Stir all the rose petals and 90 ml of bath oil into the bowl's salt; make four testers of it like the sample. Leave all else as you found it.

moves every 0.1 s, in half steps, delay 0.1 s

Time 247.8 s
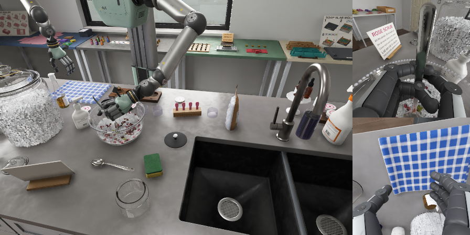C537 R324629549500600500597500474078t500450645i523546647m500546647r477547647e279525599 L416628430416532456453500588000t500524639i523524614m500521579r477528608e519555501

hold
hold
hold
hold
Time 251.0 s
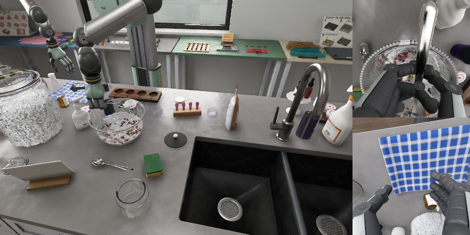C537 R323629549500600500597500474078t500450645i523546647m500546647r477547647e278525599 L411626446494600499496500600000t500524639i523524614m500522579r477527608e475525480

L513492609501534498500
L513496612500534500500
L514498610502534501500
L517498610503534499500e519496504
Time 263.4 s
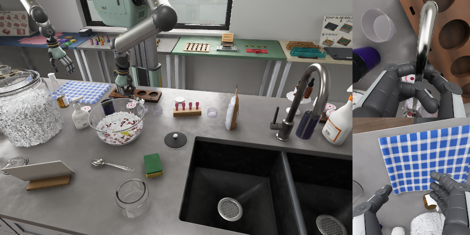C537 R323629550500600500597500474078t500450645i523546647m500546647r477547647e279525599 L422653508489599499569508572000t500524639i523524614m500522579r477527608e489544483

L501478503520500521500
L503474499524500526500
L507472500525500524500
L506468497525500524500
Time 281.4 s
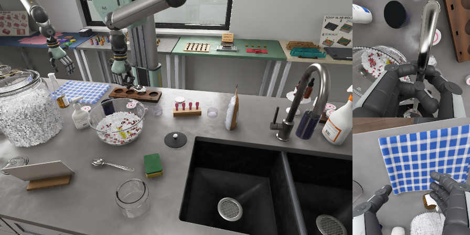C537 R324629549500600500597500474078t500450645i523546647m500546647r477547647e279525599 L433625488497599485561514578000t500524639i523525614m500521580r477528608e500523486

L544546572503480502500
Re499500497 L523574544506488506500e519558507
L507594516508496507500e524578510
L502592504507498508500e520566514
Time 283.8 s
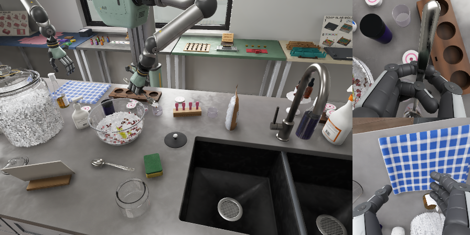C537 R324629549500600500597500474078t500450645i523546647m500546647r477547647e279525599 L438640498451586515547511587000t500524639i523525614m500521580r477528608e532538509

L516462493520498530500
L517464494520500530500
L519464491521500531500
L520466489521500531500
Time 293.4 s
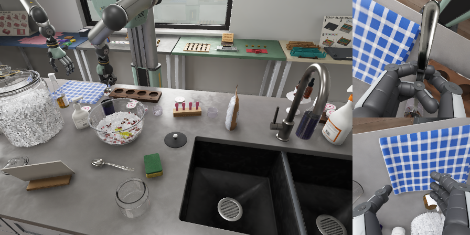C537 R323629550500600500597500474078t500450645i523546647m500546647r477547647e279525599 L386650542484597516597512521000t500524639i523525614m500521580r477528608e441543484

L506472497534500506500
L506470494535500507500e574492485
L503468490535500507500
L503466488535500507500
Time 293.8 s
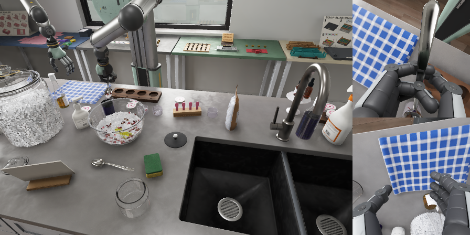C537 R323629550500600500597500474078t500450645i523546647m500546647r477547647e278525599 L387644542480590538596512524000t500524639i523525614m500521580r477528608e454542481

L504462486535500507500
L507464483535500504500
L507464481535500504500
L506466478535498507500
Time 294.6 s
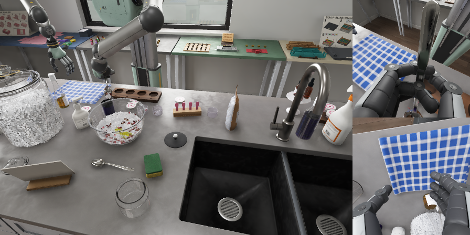C537 R323629550500600500597500474078t500450645i523546647m500546647r477547647e278525599 L389628532471553579595507530000t500524639i523525614m500521580r477528608e475545481

L507474469536500505500
L507478469534500506500
L505480471531500507500
L505486480523500504500
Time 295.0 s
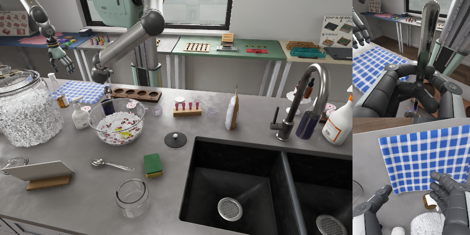C537 R323629549500600500597500474078t500450645i523546647m500546647r477547647e278525599 L390623525469533589595504531000t500524639i523525614m500521580r477528608e475548481

L504492489515500502500
L503494495
L502498501502500501500
hold
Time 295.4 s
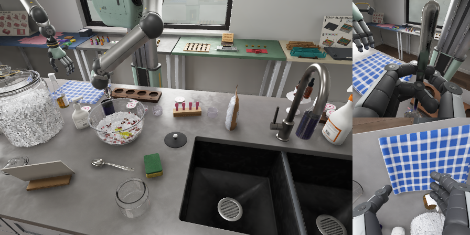C537 R323629550500600500597500474078t500450645i523546647m500546647r477547647e278525599 L390621523469524592595503532000t500524639i523525614m500521580r477528608e473551481

hold
L502498501
hold
hold
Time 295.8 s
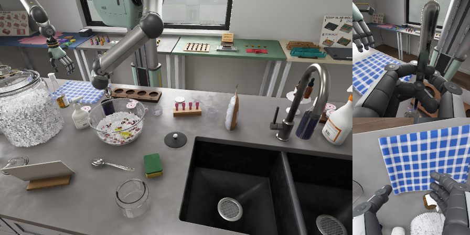C537 R323629550500600500597500474078t500450645i523546647m500546647r477547647e278525599 L390621523468523592595503532000t500524639i523525614m500521580r477528608e473551481

L503498502
hold
hold
hold
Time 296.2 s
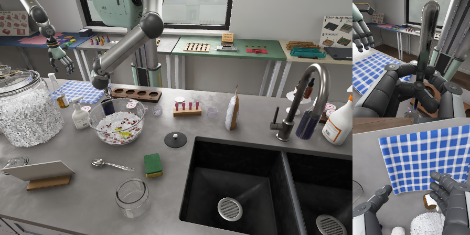C537 R323629550500600500597500474078t500450645i523546647m500546647r477547647e278525599 L391621523469523592595503532000t500524639i523525614m500521580r477528608e473551481

L502490501
L502478501
L502460501
L502442501e518468497
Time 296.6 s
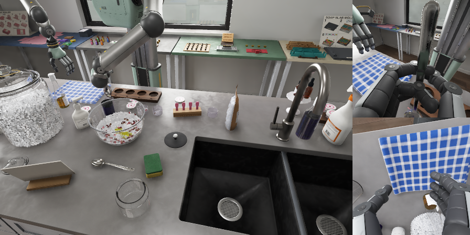C537 R323629549500600500597500474078t500450645i523546647m500546647r477547647e278525599 L390616523468523592595503532000t500524639i523525614m500521580r477528608e475549481

L500422500500496500500
L500406500500494500500
L503404495500492500500
L506410482498490499500
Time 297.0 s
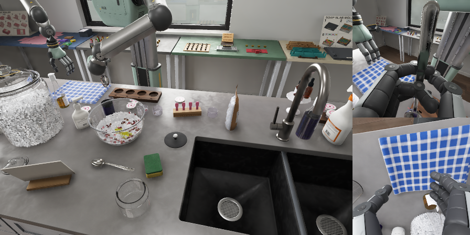C537 R323629550500600500597500474078t500450645i523546647m500546647r477547647e278525599 L390598522465524590593503536000t500524639i523525614m500521580r477528608e485542482

L520444449500490500500
L533478415500490500500
L540496400500490500500
L541498399500490500500
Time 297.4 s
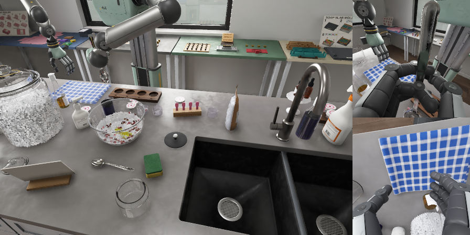C537 R323629550500600500597500474078t500450645i523546647m500546647r477547647e278525599 L396590506457524587590503543000t500524639i523525614m500521580r477528608e492536483

L540498403500490500500
L540496403498490499500
L541496401498490499500e472462493
L539500405498490499500e467470492
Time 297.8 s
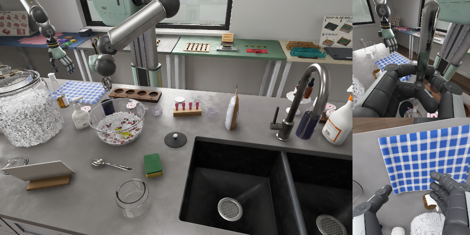C537 R323629549500600500597500474078t500450645i523546647m500546647r477547647e278526599 L405590483451524583586503550000t500524639i523525614m500521580r477528608e489529482

L535510409498490499500
L523526421500490500500
L507560444500490500500
L492590465500492500500
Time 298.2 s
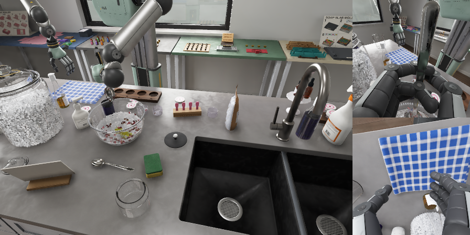C537 R323629549500600500597500474078t500450645i523546647m500546647r477547647e278525599 L411596466444525579582503557000t500524639i523525614m500521580r477528608e481531480

L488602477498492499500
L488600481498492499500
L490588494497496498500
L494580506493498496500
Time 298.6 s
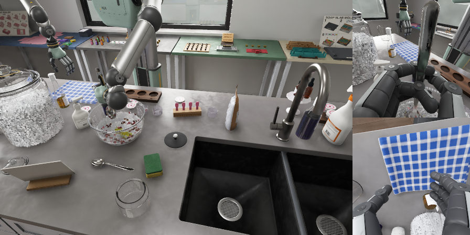C537 R323629549500600500597500474078t500450645i523546647m500546647r477547647e278525599 L409618460441526577580503560000t500524639i523525614m500521580r477528608e470548481

L497560501487498495500
L500548488480500491500
L500536479472500484500
L499528478469500482500
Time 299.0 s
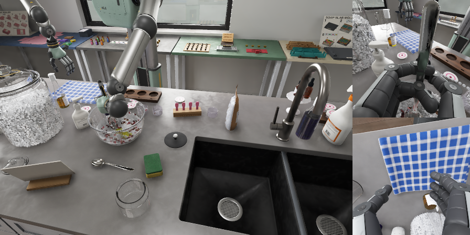C537 R323629550500600500597500474078t500450645i523546647m500546647r477547647e278525599 L408630458444541572580505560000t500524639i523525614m500521580r477528608e466551481

L498524480467500481500
L497528485465500480500
L501530491464500482500
L504530498466500483500
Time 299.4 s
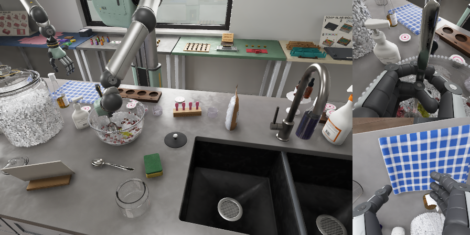C537 R323629549500600500597500474078t500450645i523546647m500546647r477547647e278525599 L407636454450562561581508559000t500524639i523525614m500521580r477528608e466545480

L504530498467500481500
L506532494467502481500e503488499
L511526485467502481500e503496502
L515516479467500481500e510492503
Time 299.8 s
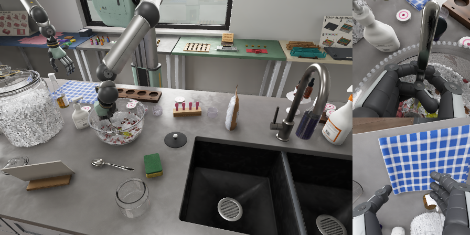C537 R323629550500600500597500474078t500450645i523546647m500546647r477547647e278526599 L409644451461583541582511556000t500524639i523525614m500521580r477528608e471540480

L514502480467500481500e513486501
L514490485465502480500e513474501
L511478490465502480500e510464499
L507470495466500483500e512460500
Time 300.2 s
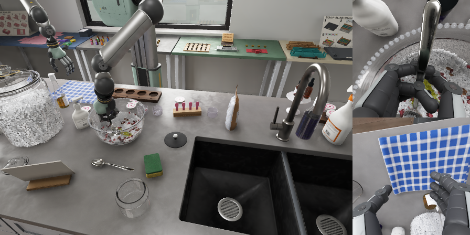C537 R324629549500600500597500474078t500450645i523546647m500546647r477547647e278525599 L411644447474595519584512553000t500524639i523525613m500521580r477528608e475534480

L503462506466500483500
L501450519467500481500
L491430532474500485500
L485416545479502488500
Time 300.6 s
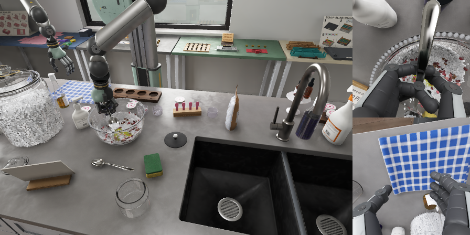C537 R323629549500600500597500474078t500450645i523546647m500546647r477547647e279525599 L411633450486599497585513550000t500524639i523525613m500521579r477528608e479524480

L505430568484504491500e511448509
L520456588488506493500
L510478598493510496500
L483492604497512498500
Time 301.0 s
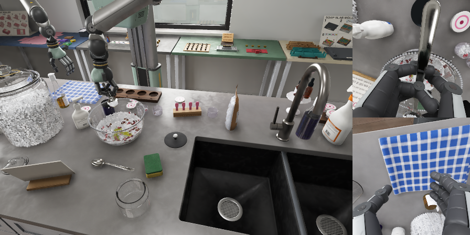C537 R323629550500600500597500474078t500450645i523546647m500546647r477547647e278525599 L412622467491599488588514545000t500524639i523525613m500521579r477528608e482516482

L470500603501512498500
L463500603500512500500e446498494
L465498604500512500500e440494495
L466496605500510500500e432494497
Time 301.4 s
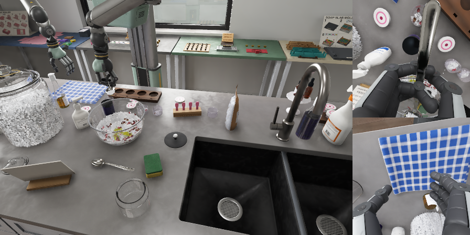C537 R323629549500600500597500474078t500450645i523546647m500546647r477547647e279525599 L404623489490599488592513537000t500524639i523525613m500521579r477528608e472515481

L467498608502512501500e427498499
L468498606502512501500e416502504
L469498605500512500500e410502508
L468500602500512500500e399504518
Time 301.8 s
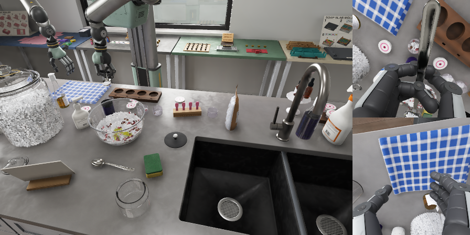C537 R323629550500600500597500474078t500450645i523546647m500546647r477547647e278525599 L397623510489599490595513530000t500524639i523525613m500521579r477528608e459515481

L466502603500512500500
L467508604500512500500
L471522597502510501500
L477542586503510502500
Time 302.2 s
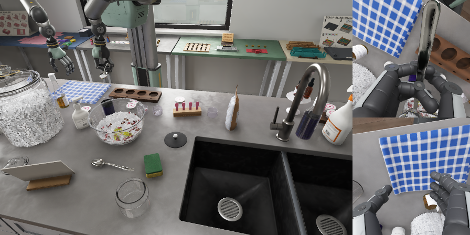C537 R323629550500600500597500474078t500450645i523546647m500546647r477547647e279526599 L389625535489599491597513521000t500524639i523525613m500521579r477528608e430519488

L488570553506506501500e457566514
L499592518511502502500e502578492
L503594502512500503500e528582484
L505584499510500503500e530570485
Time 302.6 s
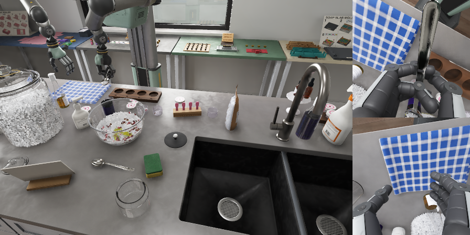C537 R323629550500600500597500474078t500450645i523546647m500546647r477547647e279526599 L387641542488599497597512519000t500524639i523525613m500521579r477528608e425530490

L504558500508500502500e522548494
L502530501
hold
L503500502
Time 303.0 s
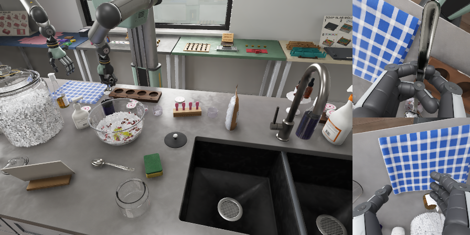C537 R323629550500600500597500474078t500450645i523546647m500546647r477547647e278526599 L387653542487599501597513519000t500524639i523525613m500521579r477528608e429542488

hold
hold
hold
hold
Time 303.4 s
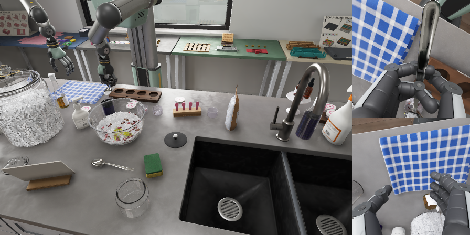C537 R323629550500600500597500474078t500450645i523546647m500546647r477547647e279526599 L387652541487599501597513519000t500524639i523525613m500521579r477528608e430542488

L502496504503500502500
L501492505511500502500
L501486505520500502500
L502478504527498504500
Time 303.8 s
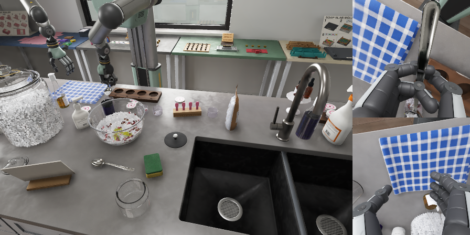C537 R323629550500600500597500474078t500450645i523546647m500546647r477547647e278526599 L387651543486599509597512520000t500524639i523525613m500521579r477528608e435542486

L503474502534498506500
L504470500535500507500
L505468496535500507500e577492483
L504466493535500507500
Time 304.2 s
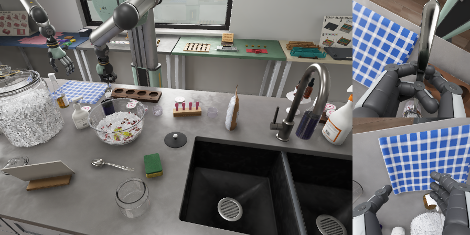C537 R323629549500600500597500474078t500450645i523546647m500546647r477547647e278526599 L387645543480592534596512524000t500524639i523525613m500521579r477528608e453541481

L503464490535500507500
L505462487535500507500
L506462482535500504500
L505464480536500505500
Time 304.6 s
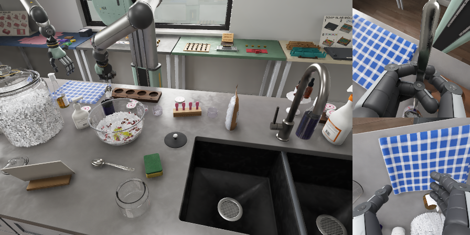C537 R323629550500600500597500474078t500450645i523546647m500546647r477547647e278526599 L387636540476579557596510527000t500524639i523525613m500521579r477528608e466541480

L506466478535500507500
L506466478535500507500
L505468475535500507500e515506502
L506472474536500505500
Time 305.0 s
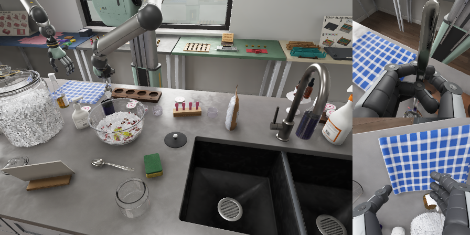C537 R323629550500600500597500474078t500450645i523546647m500546647r477547647e278525599 L388628535472559576595508529000t500524639i523525613m500521579r477528608e473542480

L507474469536500505500
L508476467535500507500
L508478467534500506500
L508480470531500507500
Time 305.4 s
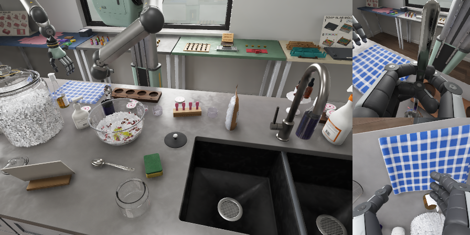C537 R323629549500600500597500474078t500450645i523546647m500546647r477547647e279525599 L390623527470536588595505531000t500524639i523525613m500521579r477528608e474546481

L505486480523500504500
L503492488515500502500
L502496497
hold
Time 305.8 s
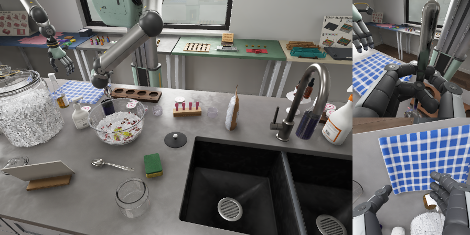C537 R323629549500600500597500474078t500450645i523546647m500546647r477547647e278525599 L390621523469523592595503531000t500524639i523525613m500521579r477528608e473549481

hold
hold
hold
hold
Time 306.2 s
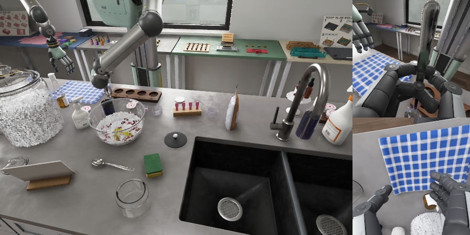C537 R323629550500600500597500474078t500450645i523546647m500546647r477547647e279525599 L390621524469524592595503531000t500524639i523525613m500521579r477528608e473549481

hold
L502498501
L502494501
L503486502
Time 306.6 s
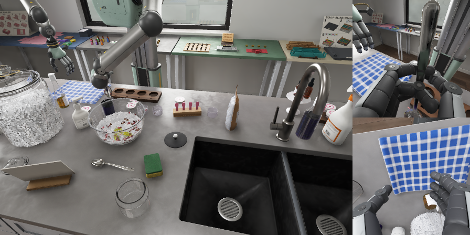C537 R323629550500600500597500474078t500450645i523546647m500546647r477547647e278525599 L390620523469524592595503531000t500524639i523525613m500521579r477528608e473549481

L503472502
L502454501
L498436499500492500500
L494418499500478500500
